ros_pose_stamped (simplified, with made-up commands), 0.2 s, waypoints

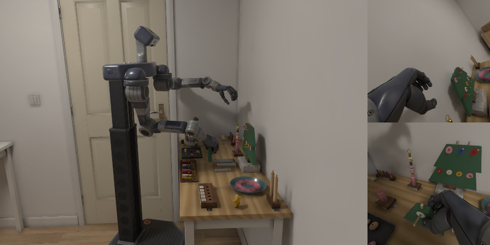R 419 50 110, -16 54 -83, 96 28 0, 15, tips 16 32 124, 21 62 126, 4 62 125, -13 61 122, -27 57 109. L 519 259 367, 47 -33 -82, -67 46 -57, 31, tips 15 -23 125, 21 -70 125, 4 -69 125, -13 -70 122, -27 -73 109. Base. Camera 667 -1543 664, -24 94 -24, 97 24 -2
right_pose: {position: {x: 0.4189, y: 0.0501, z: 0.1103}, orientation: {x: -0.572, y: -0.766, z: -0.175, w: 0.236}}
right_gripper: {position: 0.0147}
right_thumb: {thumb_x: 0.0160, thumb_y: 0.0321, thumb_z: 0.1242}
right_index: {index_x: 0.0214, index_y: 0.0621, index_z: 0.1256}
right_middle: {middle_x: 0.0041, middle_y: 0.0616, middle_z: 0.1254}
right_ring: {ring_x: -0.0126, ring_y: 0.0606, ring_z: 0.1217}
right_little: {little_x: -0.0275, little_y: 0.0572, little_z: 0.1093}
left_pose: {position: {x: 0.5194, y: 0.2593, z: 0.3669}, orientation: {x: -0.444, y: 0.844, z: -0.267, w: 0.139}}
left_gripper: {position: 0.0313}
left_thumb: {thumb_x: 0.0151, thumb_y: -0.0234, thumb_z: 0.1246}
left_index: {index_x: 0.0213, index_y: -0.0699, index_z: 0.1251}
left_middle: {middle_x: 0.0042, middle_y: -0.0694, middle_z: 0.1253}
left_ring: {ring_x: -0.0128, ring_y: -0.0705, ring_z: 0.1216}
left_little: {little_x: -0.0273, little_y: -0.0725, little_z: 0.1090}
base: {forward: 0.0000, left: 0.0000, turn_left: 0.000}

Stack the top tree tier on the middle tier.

right_pose: {position: {x: 0.4617, y: 0.0474, z: 0.1944}, orientation: {x: -0.570, y: -0.768, z: -0.174, w: 0.233}}
right_gripper: {position: 0.0004}
right_thumb: {thumb_x: 0.0171, thumb_y: 0.0502, thumb_z: 0.1183}
right_index: {index_x: 0.0207, index_y: 0.0501, index_z: 0.1217}
right_middle: {middle_x: 0.0044, middle_y: 0.0571, middle_z: 0.1236}
right_ring: {ring_x: -0.0120, ring_y: 0.0579, ring_z: 0.1212}
right_little: {little_x: -0.0274, little_y: 0.0572, little_z: 0.1093}
left_pose: {position: {x: 0.5201, y: 0.2593, z: 0.3667}, orientation: {x: -0.444, y: 0.844, z: -0.267, w: 0.138}}
left_gripper: {position: 0.0325}
left_thumb: {thumb_x: 0.0152, thumb_y: -0.0235, thumb_z: 0.1246}
left_middle: {middle_x: 0.0042, middle_y: -0.0695, middle_z: 0.1253}
left_ring: {ring_x: -0.0127, ring_y: -0.0699, ring_z: 0.1215}
left_little: {little_x: -0.0273, little_y: -0.0727, little_z: 0.1090}
base: {forward: -0.0003, left: 0.0000, turn_left: 0.000}
